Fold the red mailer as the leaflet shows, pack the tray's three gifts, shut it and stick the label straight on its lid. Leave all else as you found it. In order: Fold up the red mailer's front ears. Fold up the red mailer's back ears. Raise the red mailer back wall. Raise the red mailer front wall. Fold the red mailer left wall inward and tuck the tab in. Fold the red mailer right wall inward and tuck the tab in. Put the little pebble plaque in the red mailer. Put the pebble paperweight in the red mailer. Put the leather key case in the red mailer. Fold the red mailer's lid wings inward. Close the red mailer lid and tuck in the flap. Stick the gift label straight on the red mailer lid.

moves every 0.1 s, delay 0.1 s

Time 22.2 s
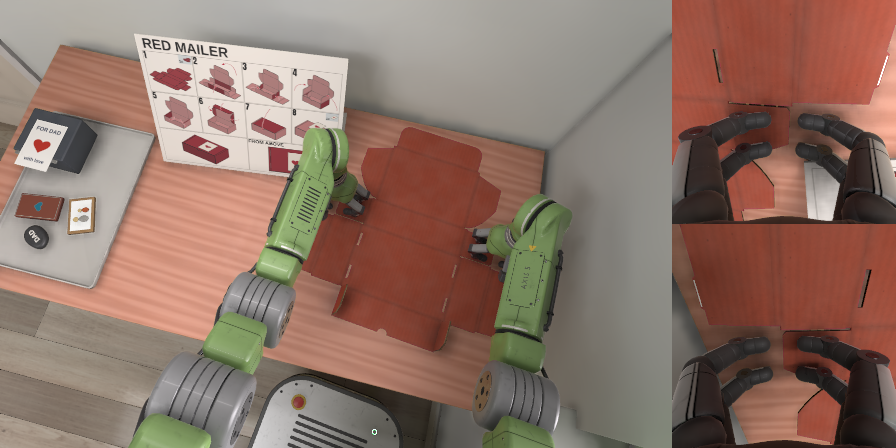C573 R593747308503600499406503533025t518479630i518521630m482520630r482480631e567672236 L507746339513599495407514533025t518521630i518479631m482480631r482521630e474673269

R500509497i500501502m500502502 L502503498
R501508497 L506502497t500501500i500501500m500501500r500499500
Ri500502504m500503504 L508502497t500499499i500504498m500504498r500496498
Ri500503504m500504504 L508502497t500497499i500507497m500507497r500494498
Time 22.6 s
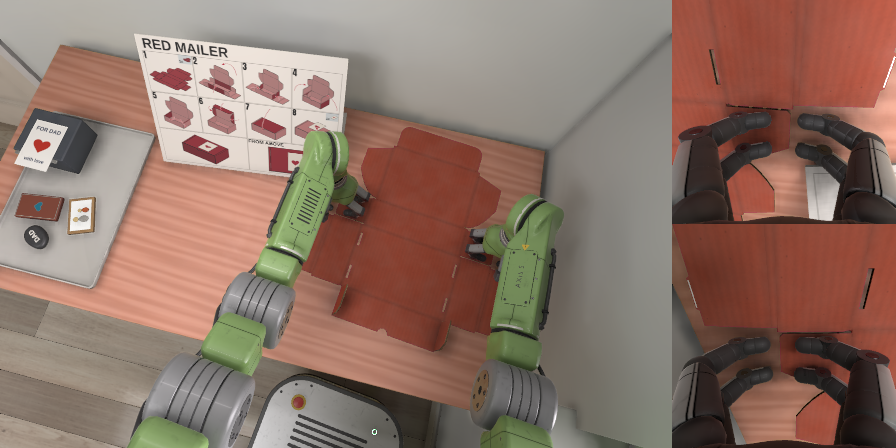C573 R593747309504600499406504533024t518479630i518519628m482518628r482480631e567670237 L507747338513599496407514533025t518521630i518480631m482480631r482521630e474672269

Ri500503505 L506501497m500505498
Ri500504505m500505505 L506500498i500503500
Ri500505506m500506505 L505500498t500501501i500497502m500497502r500500501
Rm500507505 L504499498t500502501i500495502m500496502
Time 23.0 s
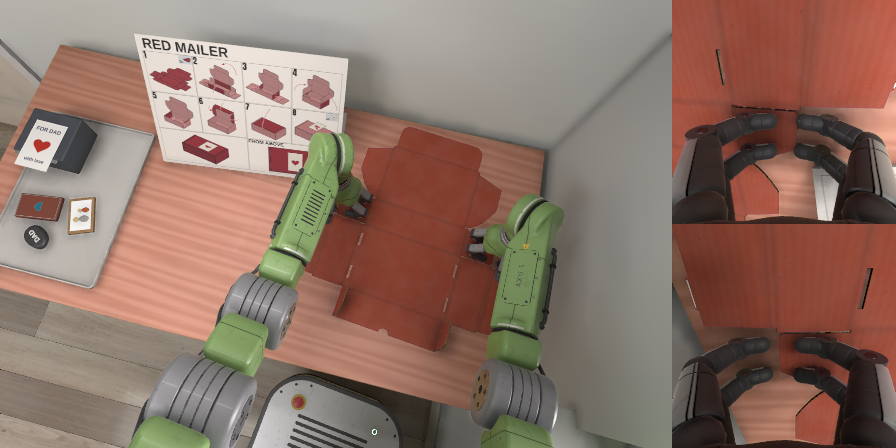C573 R593747309504600499406504533023t518479630i518518628m482517628r482480631e567670237 L509747338513599496407514533017t518519629i518486628m482485628r482519629e475672269

Ri500506506m500508506 L504495498r500500501
Ri500507506m500509505 L503491498
Ri500507506m500509505 L504486498499500499500
Ri500507506m500509505 L507482497499501498500
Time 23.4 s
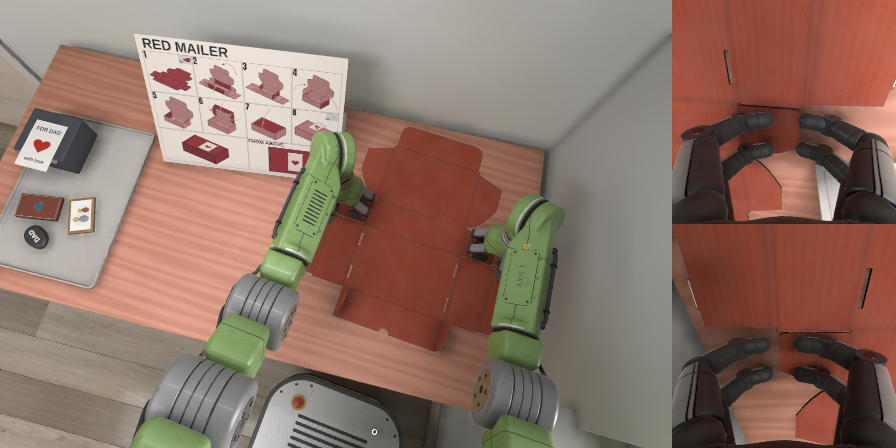C573 R593747309504600499406504533023t518479630i518518629m482518629r482480631e567670237 L510745337513599496407514533025t518522631i518481630m482482630r482522631e475673268

Ri500508507m500510506 L513478495499501498500
L518477493499500498500
Ri500509507m500510506 L524481490498500497500
Rm500510505 L529487488
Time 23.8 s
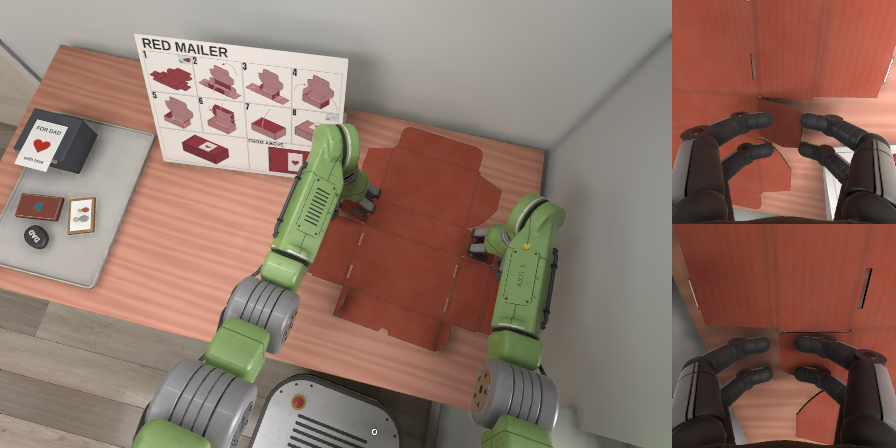C573 R593747309504600499406504533023t518479630i518518630m482519630r482480631e567670237 L514736336516599496407516533027t518524631i518481630m482482630r482524632e476673267

Ri500510506m500511505 L532497487498501497500t500497500i500501500m500501500r500494499
L532507486498501497500t500497500i500502499m500502499r500494499
Ri500510506 L531517487i500503499r500496502
L529524487
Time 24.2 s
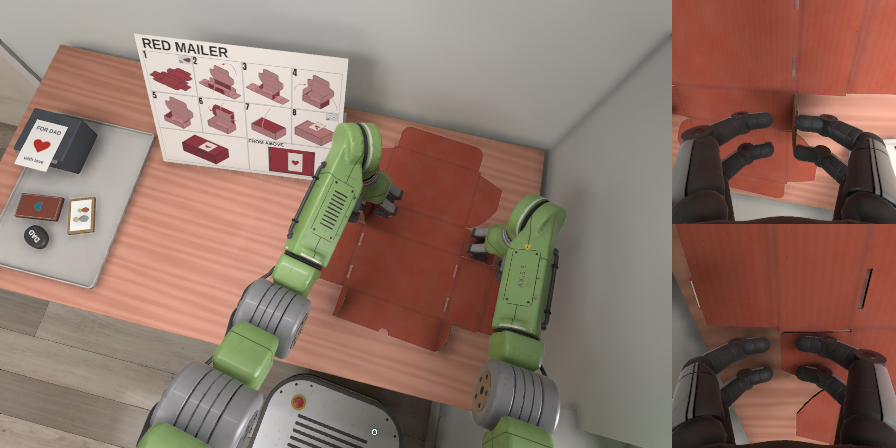C573 R593747309504600500406504533024t518479630i518519631m482521631r482480631e567670238 L526730332519598495408520533019t518516626i518482630m482482630r482517626e481672267

Ri500509505 L524524489t500505506i500501500r500504506
L519521491i500501500m500501500
Rm500508504 L514514496t500502502i500496501m500496501r500507503
Rm500508505 L506515497t500502501r500506502
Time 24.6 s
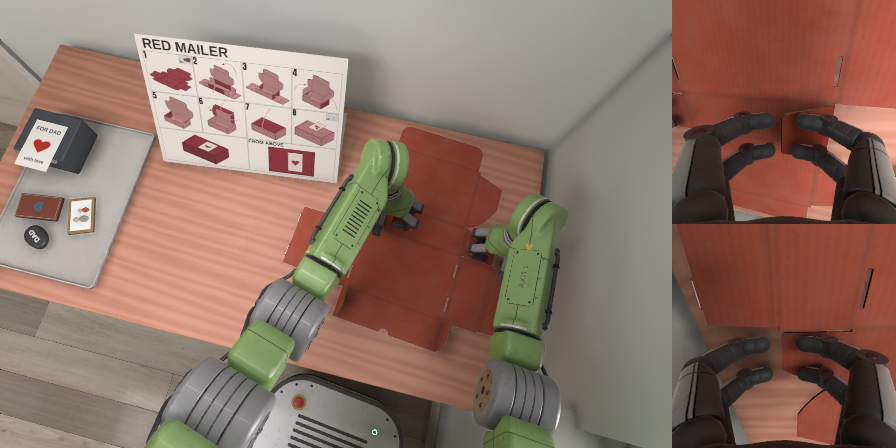C573 R594747309504600500406504533025t518479630i518520630m482521631r482480631e567670237 L537739328519598493408520533019t518519630i518484629m482483629r482516630e486670266

L500514500r500506501
Ri500510506 L496511502r500504501
Rm500507505 L490506504500500499500
L485503505499500498500
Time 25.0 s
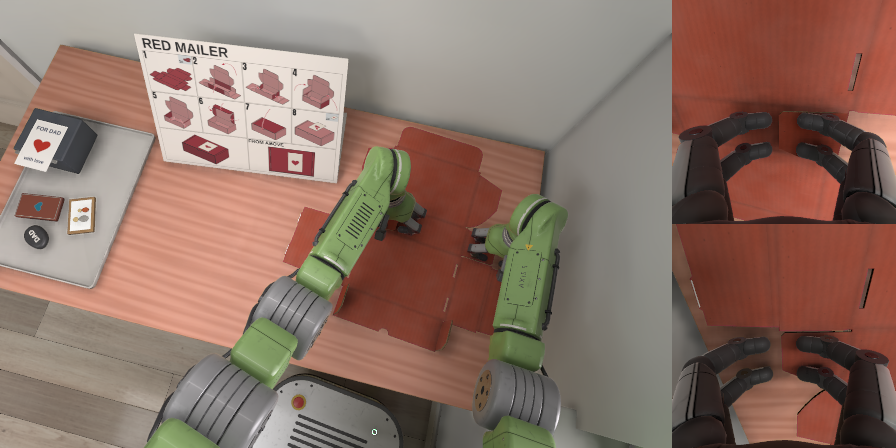C573 R594747309504600500406504533025t518479630i518520630m482521630r482480631e567670237 L538744327520598493408521533024t518520630i518480630m482480630r482522631e487669266

L487507504
L492510503
L496509501
Lt500504503r500504504
